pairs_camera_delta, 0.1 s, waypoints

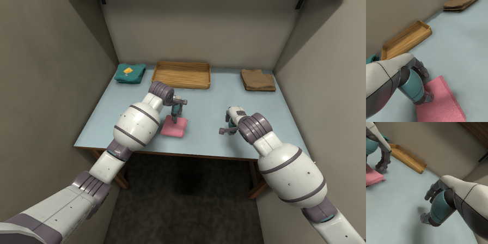R 225 18 791, 2 45 89, 8 -89 45, 45, tips 21 25 153, 30 91 154, 6 91 155. L -34 -33 910, 4 73 68, -21 67 -71, 52, tips 21 -22 153, 30 -94 155, 5 -94 155. Base. Camera 1528, 0 -63 -78

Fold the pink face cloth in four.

R: position x=+0 y=+0 z=+0 rotation rx=-0.2 ry=-0.3 rz=-0.6 grip=+1 thumb thumb_x=+0 thumb_y=+1 thumb_z=+0 index index_x=+0 index_y=-1 index_z=+0 middle middle_x=+0 middle_y=-1 middle_z=+0 | L: position x=-1 y=-9 z=-18 rotation rx=+3.5 ry=-0.9 rz=+0.3 grip=-3 thumb thumb_x=+1 thumb_y=-1 thumb_z=+0 index index_x=+0 index_y=+2 index_z=+0 middle middle_x=+0 middle_y=+2 middle_z=+0 | base forward=+0 left=+0 turn_left=+0.0
